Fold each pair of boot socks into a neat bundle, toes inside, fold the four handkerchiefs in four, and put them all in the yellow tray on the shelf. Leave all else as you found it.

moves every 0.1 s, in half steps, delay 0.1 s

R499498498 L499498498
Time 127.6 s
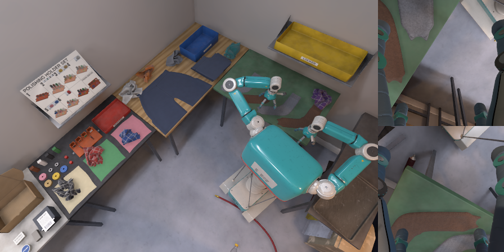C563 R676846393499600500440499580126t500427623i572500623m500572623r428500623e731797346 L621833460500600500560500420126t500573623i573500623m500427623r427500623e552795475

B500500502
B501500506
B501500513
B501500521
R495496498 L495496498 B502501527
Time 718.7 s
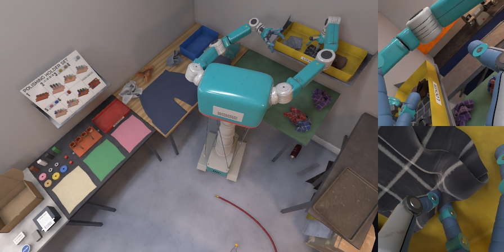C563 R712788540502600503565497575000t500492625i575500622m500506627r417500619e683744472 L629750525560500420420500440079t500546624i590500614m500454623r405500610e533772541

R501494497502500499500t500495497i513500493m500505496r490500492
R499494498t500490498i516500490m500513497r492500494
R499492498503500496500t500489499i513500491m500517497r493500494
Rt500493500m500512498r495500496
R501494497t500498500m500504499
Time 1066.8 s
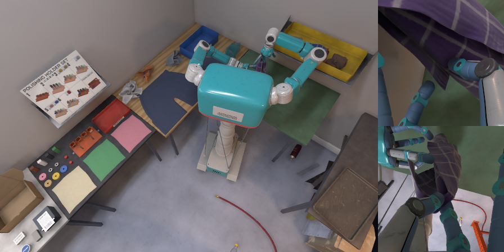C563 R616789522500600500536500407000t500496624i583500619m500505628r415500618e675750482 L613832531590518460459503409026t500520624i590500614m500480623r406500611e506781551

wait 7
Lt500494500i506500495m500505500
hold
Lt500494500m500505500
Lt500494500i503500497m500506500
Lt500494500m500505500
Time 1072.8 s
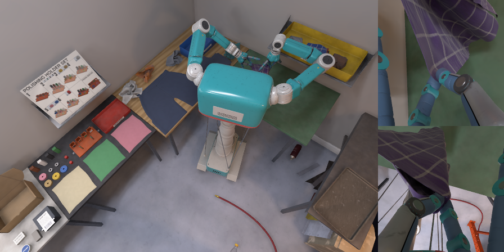C563 R626793511500600500537500407000t500496624i583500619m500505628r415500618e685752471 L599814536576559472466500406000t500502624i583500619m500494627r415500617e506733549

R507514487 L489450496507496523500
R505514488 L491452496507496523500
R503514492502498499500 L493452495508496521500
R502514495 L492454493507496519500
R498512496 L494456492505496520500
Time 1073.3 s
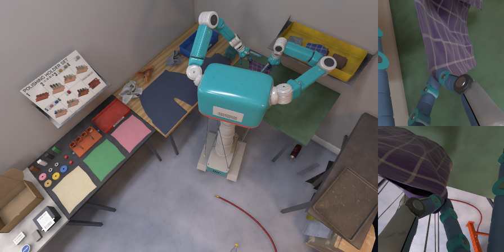C563 R628797508500600500538500407000t500496624i583500619m500505628r415500618e687754468 L597804536564574479469500405000t500502624i583500619m500494627r415500617e518708531

R498510496 L498460492505496518500
R498510496 L500464491505498515500
R498510496 L498468492505498515500
R496508497 L498472492505498513500
R496506497500498500500 L501474493505498511500
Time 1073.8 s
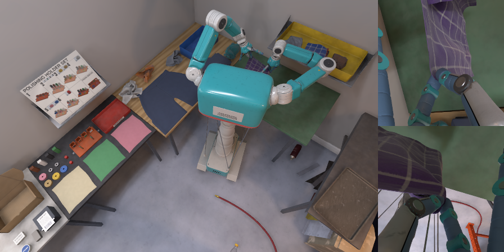C563 R628801508500600501538500408000t500496624i583500619m500505628r415500618e687756468 L595794534551584484472500404000t500501624i583500619m500494627r415500617e528697511

R497504499 L499478494504498509500e510488470
R497504499 L499482494504498507500e504492482
R498502501 L500484496501498506500e503494487
R497502499 L500486496
L500488496501500502500
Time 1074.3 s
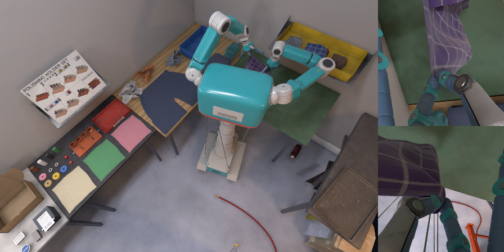C563 R627803508500600501539500408000t500496624i583500619m500505628r415500618e687757468 L595789533544589489474501404000t500502624i583500619m500494627r415500617e531694503

R499500498 L498492496501500502500
R499500498 L499492498501500502500
L499494498501500502500
hold
R499498498
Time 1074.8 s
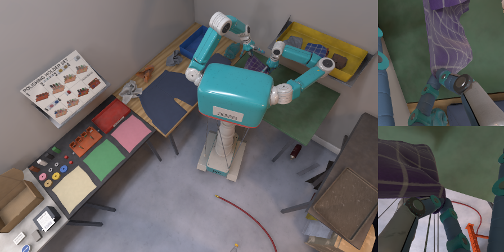C563 R627803508500600501539501408000t500496624i583500619m500505628r415500618e687757468 L595787532541590489474500404000t500502624i583500619m500494627r415500617e531693501

hold
hold
hold
L499496498
hold
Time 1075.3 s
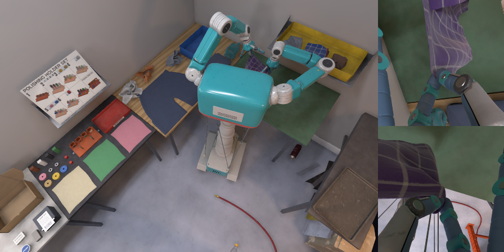C563 R627803508500600501539500408000t500496624i583500619m500505628r415500618e687757468 L595787532541590489474500404000t500502624i583500619m500494627r415500617e532693501

hold
hold
hold
hold
hold
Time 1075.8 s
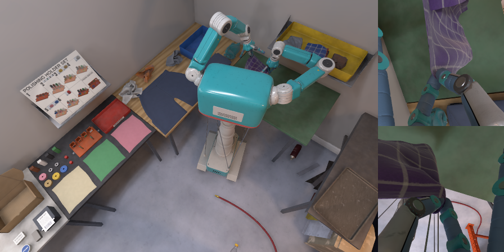C563 R627803508500600501539500408000t500496624i583500619m500505628r415500618e687757468 L595787532541590489474500404000t500502624i583500619m500494627r415500617e531693501

hold
Rt500519488i502500498m500469480
Rt500509493i504500497m500480488r497500498
Rt500493498i510500493m500503497r493500495
Rt500482500i510500493m500515497
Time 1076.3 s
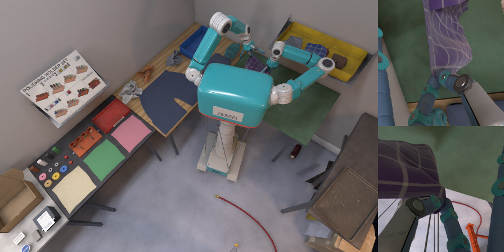C563 R627803508500600501539500408000t500496624i583500619m500505628r415500618e687757468 L595787532541590489474500404000t500502624i583500619m500494627r415500617e531693501

Rt500482500m500521498
Rt500487500i503500497m500517497r496500497
Rt500496499i503500497m500507498r496500497
Ri505500495m500501499
Rt500501500i505500496r497500497
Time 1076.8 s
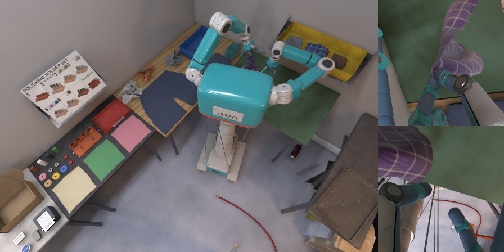C563 R627803508500600500539500408032t500477623i591500613m500522623r407500612e687757468 L595787532541590489474500404000t500501624i583500619m500494627r415500617e531693501

hold
Rr498500498
R501498497500504500500
R504498494500508500500
R509500487500512500500
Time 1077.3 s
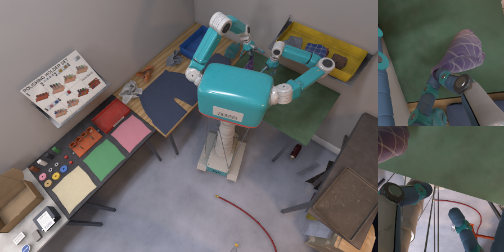C563 R627803508500600500538500407031t500478623i596500608m500522623r404500609e687757468 L595787532541590489474500404000t500501624i583500619m500494627r415500617e531693501

R513502482500518500500
R515502481500524500500
R513504482498528501500
R511506486498532501500
R508506489500532500500
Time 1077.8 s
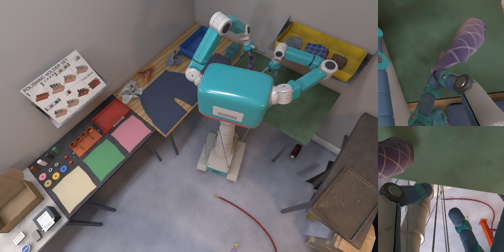C563 R630805504500600500520500402031t500478623i596500609m500522623r404500609e690757463 L595787532541590489474500404000t500501624i583500619m500494627r415500617e531693501

R506506490500532500500
R504508491500532500500
R504508491500532500500
R504508494500532500500
R504508494500532500500
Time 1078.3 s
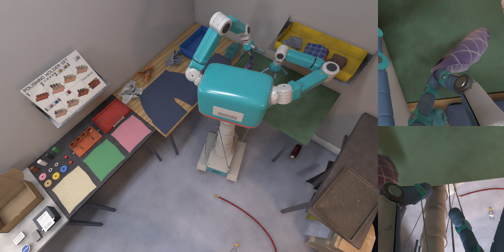C563 R632807502499600500490500400031t500478623i596500609m500522623r404500609e691758460 L595787532541590489474500404000t500501624i583500619m500494627r415500617e531693501

R504508494499532498500
R504510494499532498500
R502510495502532499500
R502508495502532499500
R502508495500532500500
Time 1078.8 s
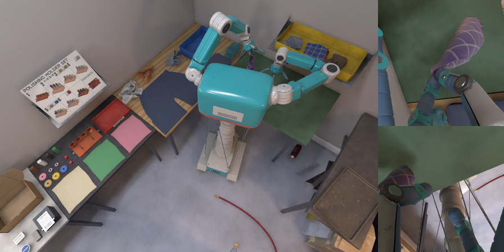C563 R633810501500600500461500408031t500478623i596500609m500522623r404500609e692760459 L595787532541590489474500404000t500501624i583500619m500494627r415500617e531693501

R500510496500532500500
R500510496500532500500
R500508496500532500500
R500508496500532500500
R501508497500532500500e503498496
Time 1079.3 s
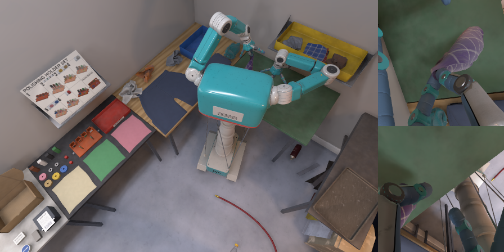C563 R633813500500600500435500424031t500478623i596500609m500522623r404500609e692761458 L595787532541590489474500404000t500501624i583500619m500494627r415500617e531693501

R501508497500532500500
R501506497500532500500
R500508496500532500500
R500508496502532499500
R500508496502532499500
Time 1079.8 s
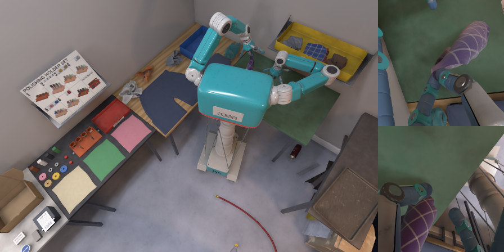C563 R634816499500600499415499447031t500478623i596500609m500522623r404500609e693762457 L595787532541590489474500404000t500501624i583500619m500494627r415500617e531693501

R500508496500532500500
R501510497500532500500
R499508498500532500500
R499508498500532500500
R499508498500532500500
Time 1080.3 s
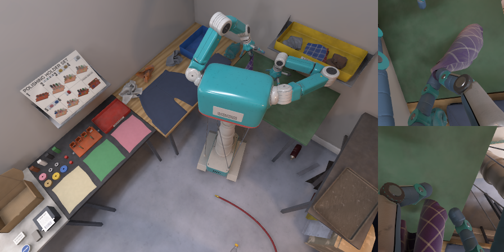C563 R634819499500600500403500475031t500478623i596500609m500522623r404500609e693764457 L595787532541590489474500404000t500501624i583500619m500494627r415500617e531693501

R498508496500532500500
R501508497500532500500
R501508497500532500500
R499508498500532500500
R497508499500532500500
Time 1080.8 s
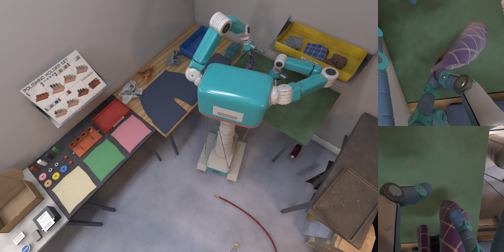C563 R634822499500600500400500505031t500478623i596500609m500522623r404500609e693766456 L595787532541590489474500404000t500501624i583500619m500494627r415500617e531693501

R499508498500532500500
R499508498500532500500
R499508498500532500500
R499506498500532500500
R500506500500532500500
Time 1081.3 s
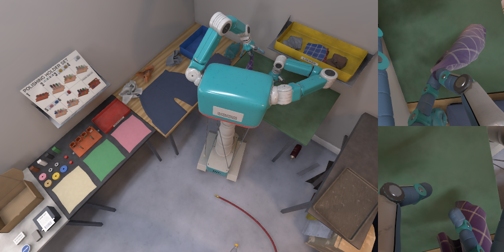C563 R634825498500600500406500535031t500478623i596500609m500522623r404500609e693768456 L595787532541590489474500404000t500501624i583500619m500494627r415500617e531693501

R500508500502532499500
R499508498502532499500
R497508499500532500500
R497506499500532500500
R499506498500532500500
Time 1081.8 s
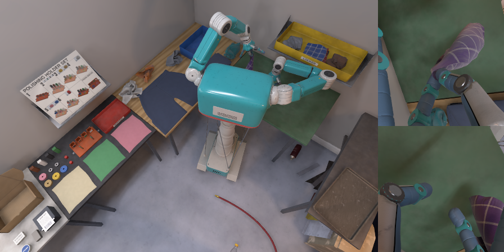C563 R634827499500600500419500559031t500478623i596500609m500522623r404500609e693771456 L595787532541590489474500404000t500501624i583500619m500494627r415500617e531693501

R499508498500532500500
R498508501500532500500
R498508501500532500500
R498508501500532500500
R499508498500532500500
